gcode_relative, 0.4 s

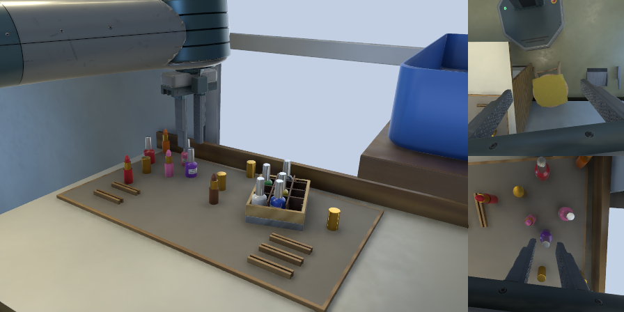R 694 -360 102, 0 -1 -100, 93 -38 0, 38. L 354 72 325, 0 0 -100, 0 100 0, 128. Base. Camera -109 -792 419, 87 34 -36, 38 -92 3

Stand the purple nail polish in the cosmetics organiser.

T1 G91 G1 X-0.3 Y0.6 Z-27.5
